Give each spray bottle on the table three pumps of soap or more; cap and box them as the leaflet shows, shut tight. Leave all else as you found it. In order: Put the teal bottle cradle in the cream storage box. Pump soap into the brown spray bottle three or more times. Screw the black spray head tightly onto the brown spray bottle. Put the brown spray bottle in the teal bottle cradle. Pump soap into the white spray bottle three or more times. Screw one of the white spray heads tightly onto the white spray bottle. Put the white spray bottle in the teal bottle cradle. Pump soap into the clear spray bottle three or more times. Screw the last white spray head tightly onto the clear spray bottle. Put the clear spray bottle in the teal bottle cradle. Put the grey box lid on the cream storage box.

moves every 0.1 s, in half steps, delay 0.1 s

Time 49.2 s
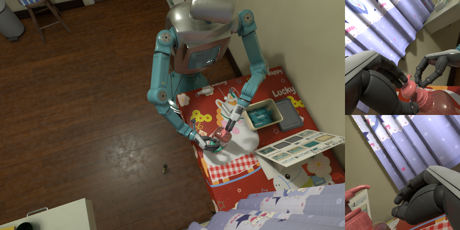C567 R574807334600505499500467406001t515539624i521558625m504554625e487767389 L587787355485594469540534585041t515481624i521425625m504426626e641779444

Ri500495500
Ri500494500
Rt501512495i499493497m500496498
Rt503526488i498484492m501491496
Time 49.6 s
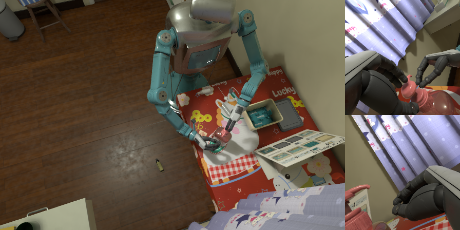C567 R574807334600505499500467406000t515542625i521554626m504551625e487767389 L587787355485594469540534585041t515481624i521425625m504426625e641780444

Rt503527487i499484491m501491495
Rt503518493i500489495m500494497
Rt502509497i504494498m499498499
Rt501500499i504500500m499501500
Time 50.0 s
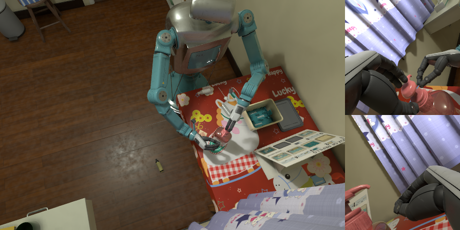C567 R574807334600505499500467406000t514545623i517553625m505549624e487767389 L587787355485594469540534585041t515481624i521425625m504426625e641780444

hold
hold
hold
hold
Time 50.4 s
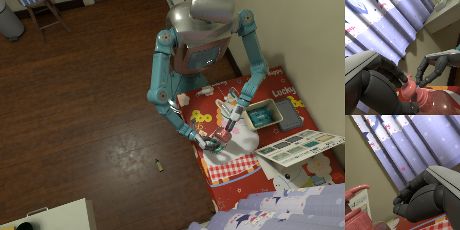C567 R574807334600505499500467406000t515544623i521555625m504550625e487767389 L587787355485594469540534585041t515481624i521425625m504426625e641780444

Rm500499501
Rm500499500
Rt500502500
hold
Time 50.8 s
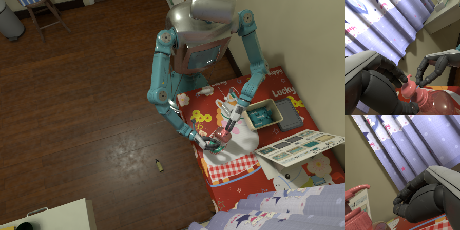C567 R574807334600505499500467406000t515543623i521555625m504550625e487767389 L587787355485594469540534585041t515481624i521425625m504426625e641780444

R491498498t500502500 L500496500
R461492488t500494501i500505501m500506501 L500482500
R430484480504504499500t500483501i500514501m500513501 L500466500
R426482489511512496500t500476500i500517500m499526502 L498458500
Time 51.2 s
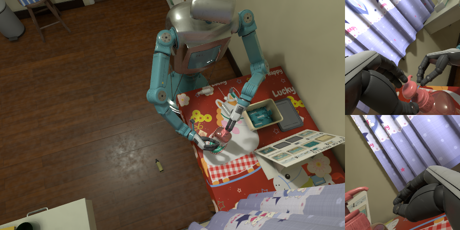C567 R571806333600505499500467406000t515543624i521555625m504551625e485766389 L587786355485594469540534585041t515481624i521425625m504426625e641779444

R438484505521520491500t500480500i500516500m500519500 L500462500
R452488514527524490500 L500478500
R461492521528524490500i500504500m501503499
R468494521526524488500t500499500e458488513
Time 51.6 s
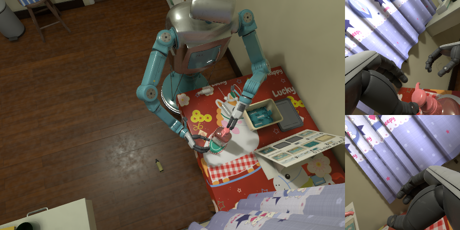C567 R557803332599501486487480403038t515521624i521574626m504573626e471762392 L587778355485594469540534585041t515481624i521425625m504426625e641775442

R470494523526524488500
R470494523528524490500
R468496523528524490500
R468496521528524488500
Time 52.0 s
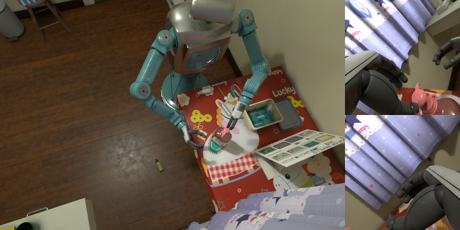C567 R550801336595498468469502405040t515519624i521574626m504574626e463760395 L587778355485594469540534585041t515481624i521425625m504426625e641775442

R468498521530524487500
R470498523530522489500
R470500523528522490500
R468500523528522488500
